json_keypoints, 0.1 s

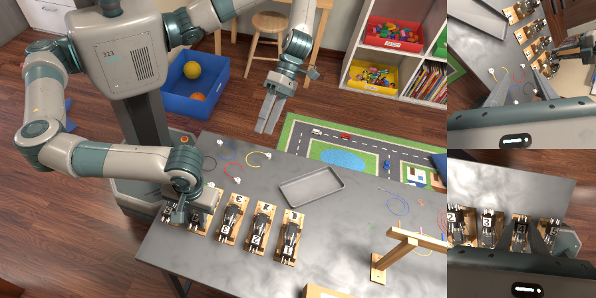R 714 1 68, -1 1 -100, -71 -71 0, 34. L 566 294 148, 38 -56 -74, 24 -71 66, 60. Camera 1064 -78 817, -56 26 -78, 43 90 -1
{"right": {"points": [714.8, -0.7, 187.8, 732.7, 19.7, 67.9, 694.6, -18.4, 67.8]}, "left": {"points": [520.7, 360.3, 236.4, 575.9, 265.0, 174.1, 556.2, 322.1, 121.1]}}

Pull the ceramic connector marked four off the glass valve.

{"right": {"points": [721.4, -7.1, 198.8, 729.5, 16.2, 79.4, 698.4, -14.8, 79.3]}, "left": {"points": [509.6, 327.6, 217.0, 575.7, 229.9, 172.9, 556.8, 273.4, 113.7]}}
